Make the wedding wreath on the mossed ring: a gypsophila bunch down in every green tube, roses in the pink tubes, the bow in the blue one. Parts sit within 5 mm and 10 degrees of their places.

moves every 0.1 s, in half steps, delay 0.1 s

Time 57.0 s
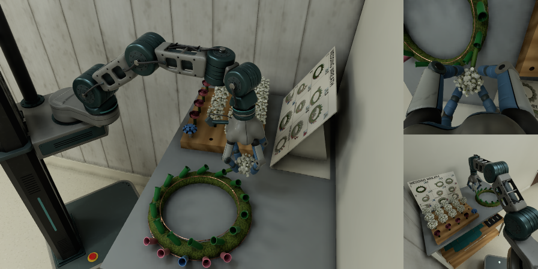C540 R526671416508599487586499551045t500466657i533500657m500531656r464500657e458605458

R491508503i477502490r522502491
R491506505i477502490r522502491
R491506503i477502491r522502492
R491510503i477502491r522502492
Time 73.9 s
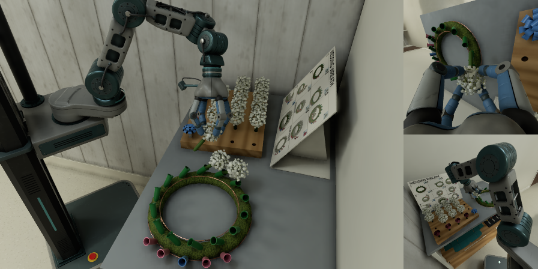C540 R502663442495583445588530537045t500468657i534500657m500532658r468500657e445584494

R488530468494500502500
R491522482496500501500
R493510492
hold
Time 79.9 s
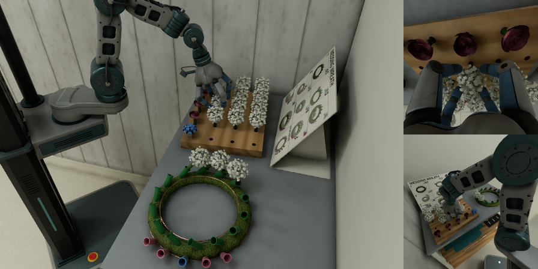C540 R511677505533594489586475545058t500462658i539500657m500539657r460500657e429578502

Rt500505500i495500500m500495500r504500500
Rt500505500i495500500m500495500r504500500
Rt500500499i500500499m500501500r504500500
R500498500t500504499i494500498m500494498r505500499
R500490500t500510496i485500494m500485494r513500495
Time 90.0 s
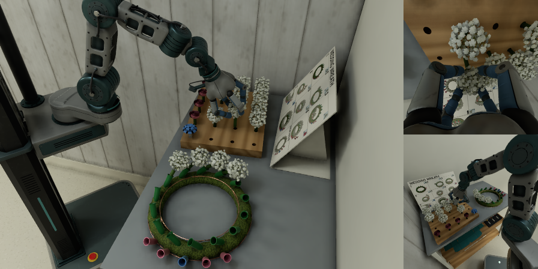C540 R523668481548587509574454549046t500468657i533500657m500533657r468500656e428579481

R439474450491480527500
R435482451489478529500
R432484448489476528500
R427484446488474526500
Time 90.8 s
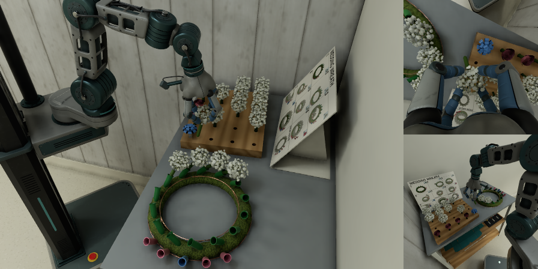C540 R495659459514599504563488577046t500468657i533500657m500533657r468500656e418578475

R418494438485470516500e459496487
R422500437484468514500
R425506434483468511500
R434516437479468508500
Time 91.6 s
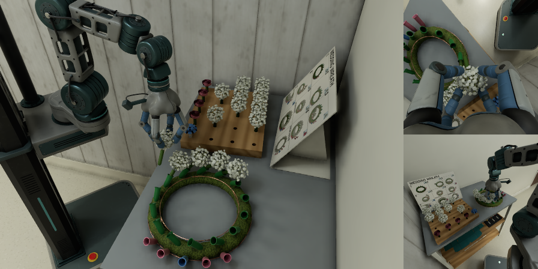C540 R467661434503599483527516595046t500468657i533500657m500533657r468500656e402577471

R497530474485484499500
R501524480489490500500
R503518486493494498500
R504510492
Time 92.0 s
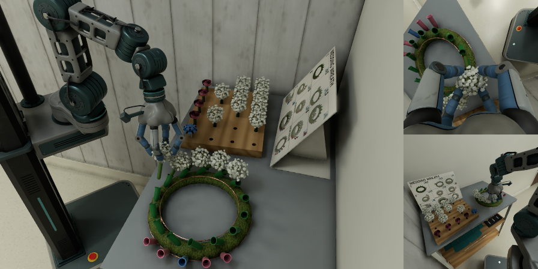C540 R466668427506596472513527595046t500468657i533500657m500533657r468500656e402577470

R501504497
hold
hold
hold
R499506496498500501500
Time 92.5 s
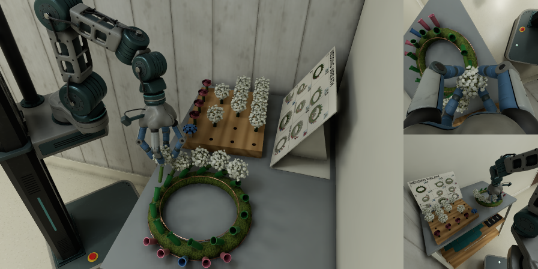C540 R466669426507595471512528595046t500468657i533500657m500533657r468500656e402577470

R497510492497502503500
R498512490
R498514488
R495514487
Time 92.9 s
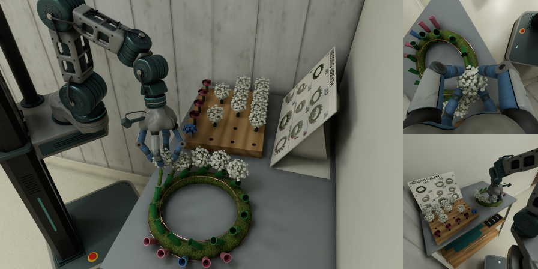C540 R466671424506595469513530595046t500468657i533500657m500533657r468500656e404577470

R495514485m499479491r520500492
R496516484m499479491
R496520482m499479491
R496518482m499479492
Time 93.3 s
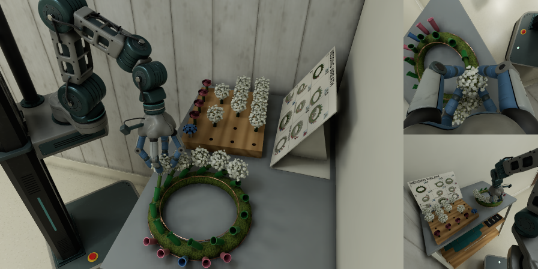C540 R465675421506595469513530595046t500468657i533500657m500533657r468500656e406577468

R497514486m499479491
R497508492m499479491
R499502498m499479491
Ri478499491m499479491r520499492
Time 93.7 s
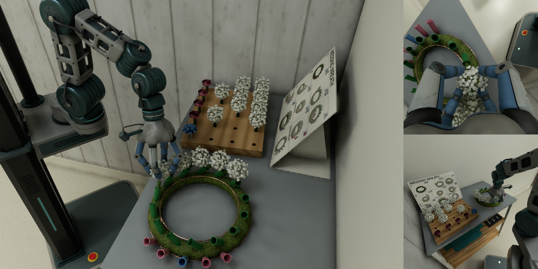C540 R464677418506595469513530595046t500468657i533500657m500533657r468500656e407577466

Ri478499491m499479491r520499492
Rm499479492r520499492
Rt500507497i489500496m499489496r510500496
R500498500t500499500i501500500m500500499r501500500
R500496500t500498500i502500500m500502500r498500500
R501496502t500496500i504500500m500504500r496500500
R499494503t500489500i510500500m500510500r489500500
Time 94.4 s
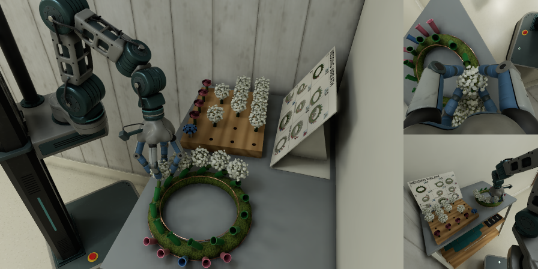C540 R464677418506595469513530595051t500465657i536500657m500535657r466500657e407577466

R499488504t500487500i513500500m500513500r487500500
R497476510t500491501i509500501m500509501r490500501
R498458513i504500500
R506446528503504497500
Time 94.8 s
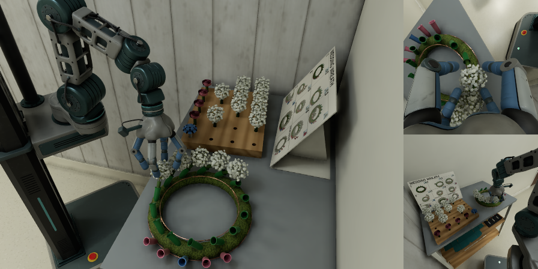C540 R464673420506595469513530595074t500453657i547500657m500547657r454500657e405577467

R519440546505508492500
R534444564508514486500
R546454579511520483500
R556464588515522482500
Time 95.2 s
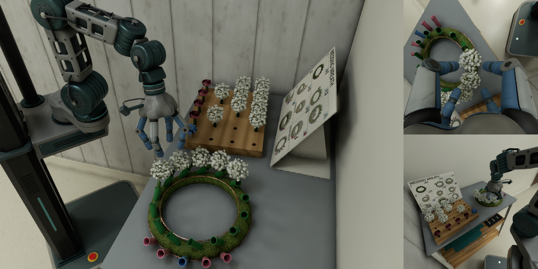C540 R468662428510595472520526595075t500453658i547500657m500547658r453500658e399577472

R562472593515522482500
R562478593515522482500
R562484593515520484500
R562488593515518484500e521500510
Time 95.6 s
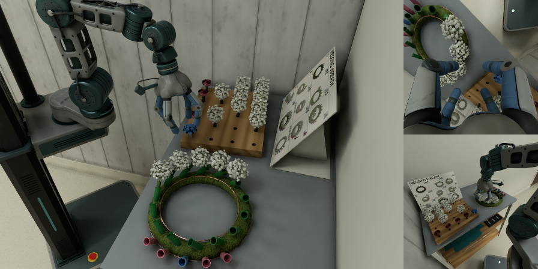C540 R482655450520596480540511591075t500453658i547500657m500547658r453500658e400577477

R562492594516518486500
R562494594518518485500
R562498594518518485500
R564502594516518486500
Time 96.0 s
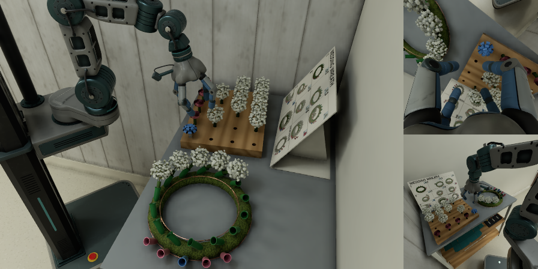C540 R495654470527595487552496585075t500453658i547500657m500547658r453500658e406577480

R564506594516518486500
R564508594518518485500
R562510593519518487500
R561516591520518486500
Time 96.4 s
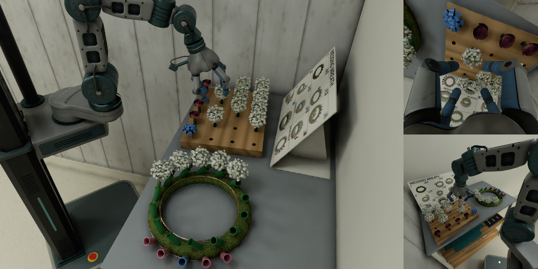C540 R508655490535593494562481576075t500453658i547500657m500547658r453500658e414577486

R563522590520520486500
R561528584522520485500
R556532577523520487500
R544534563521518488500
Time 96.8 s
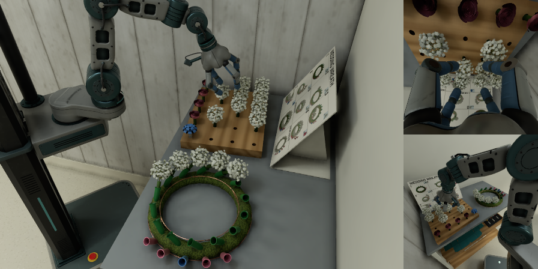C540 R521660509543590503570465562075t500453658i547500657m500547658r453500658e425578493

R534534545517514489500
R523532528514510493500
R515528512509506495500
R508518504505504496500
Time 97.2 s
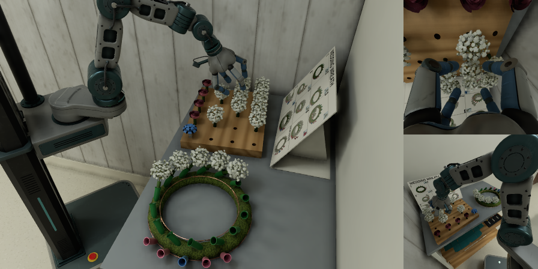C540 R527666518548587508574455551075t500453658i547500657m500547658r453500658e432580497

hold
hold
R499500498
hold
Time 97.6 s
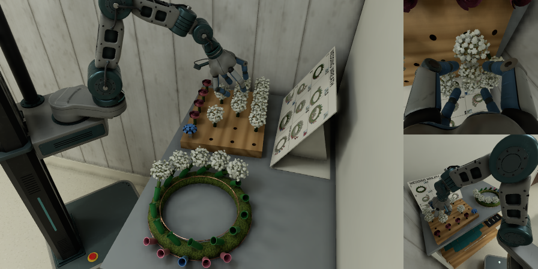C540 R528668518550586509574453548075t500453658i547500657m500547658r453500658e433580497

R502502499t500506500i495500500m500494500r505500500
R509514501
R518528502501500502500t500506500m500494500r505500500
R520536503t500506500i496500500m500494500r505500500
R520536503t500506500i496500500m500494500r505500500
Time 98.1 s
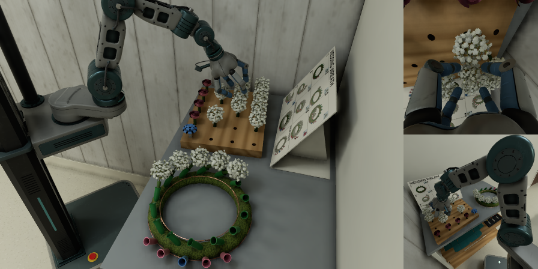C540 R530670518550586509574453548065t500458658i543500657m500542658r457500657e436581498

R513526502t500506500i496500500m500494500r505500500
R509516501t500506500i496500500m500494500r505500500
R504508501t500506500i496500500m500494500r505500500
Rt500501499i496500500m500499499r505500500
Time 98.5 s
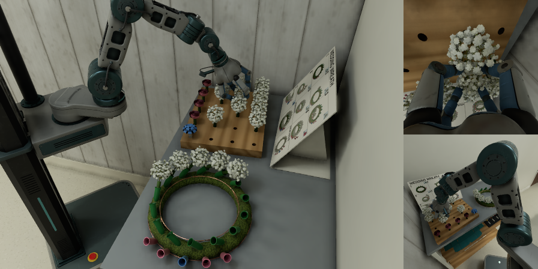C540 R533677519549587509574453548051t500466658i538500657m500536658r463500657e441583499

Rt500499499i496500500r505500500
Ri496500500m500499499r500500499
Rt500505499i496500499m500493498r505500498
R500500500t500511497i488500496m500484495r514500495
R500490500t500516495i479500492m500476491r523500491
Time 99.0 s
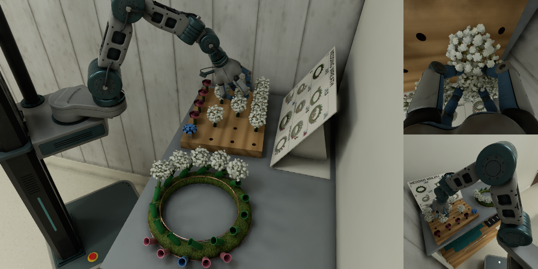C540 R534677519549587509574453548049t500467657i535500657m500535658r466500657e441583499

R500478500t500515494i478500491m500474490r523500490
R500462500i478500491m500475490
R499450496498498501500
R484438487495496504500m500474488r521500491
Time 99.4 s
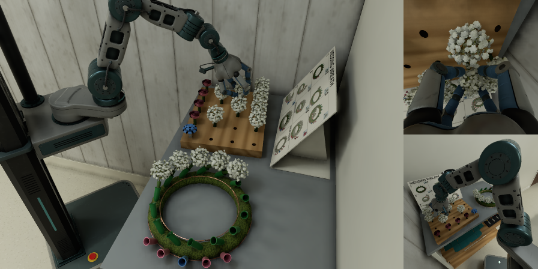C540 R533673519549587509574453548045t500471656i533500657m500535658r469500656e440582499

R464434473493492509500m500475489
R446434458487486516500
R438440446483480523500
R433446439482478526500
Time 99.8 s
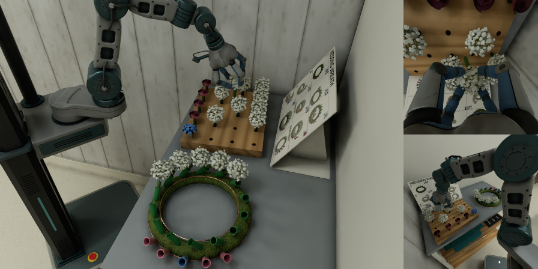C540 R525658512541591506573463557045t500471656i533500657m500535658r469500656e431579496

R431452434483476523500i479501491m501474489r520501492e467494469
R430458430483476523500
R428462426485476523500i479501491m501474489r520501492
R428468424486474520500i479501491m501474489r520501492
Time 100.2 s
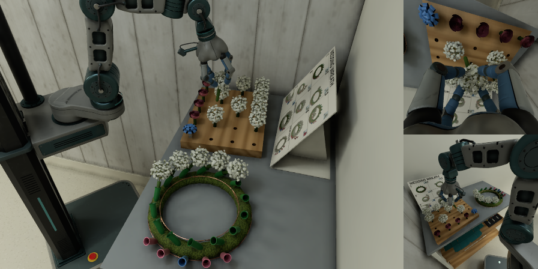C540 R512650500527596501568480571045t500471656i533500657m500535658r469500656e423578490

R428472420486474520500t500512496i479502491m501474489r520502492
R427478418487476517500i479502491m501474489r520502492
R430482419488476515500i479502492m501474489r520502492
R429486415488474515500i479502491m501474488r520502491
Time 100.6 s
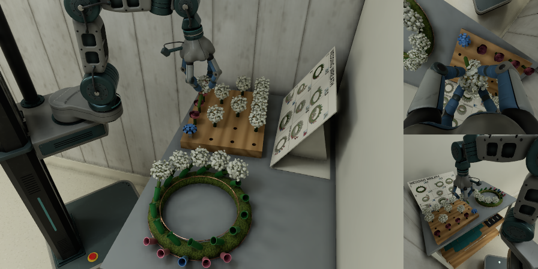C540 R495643481515599495553496584045t500471656i533500657m500535658r469500656e415577485

R430490413488474515500i479502491m501474488r520502491
R432494414490474512500i479502491m501474488r520502491
R432500414491476510500i479503491m501474489r520503492
R433506410490476508500i479503491m501474489r520503492
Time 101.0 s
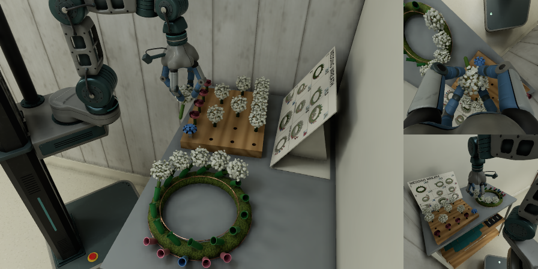C540 R481641463508599490536506593045t500471656i533500657m500535658r469500656e407577482

R435512409490474508500i479503491m502474489r520503492
R438516407489472506500i479503491m502474489r520503492e459502475
R440522407491472503500i479503491m502474488r520503491
R443530408490474502500i479503491m502474488r520503491
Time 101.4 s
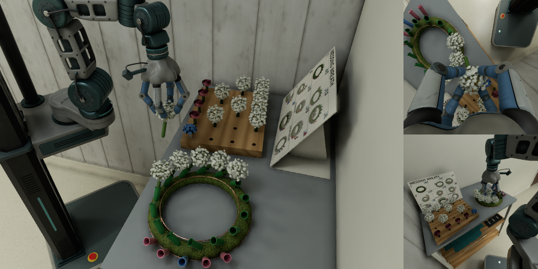C540 R468644444506599485518513598045t500471656i533500657m500535658r469500656e398577477

R446536411489474500500i479504491m502474488r520504492
R454546415490472497500i479504491m502474488r520504492
R460554414490470495500i479504491m502474488r520504492
R473560425489470493500i479504491m502474488r520504492
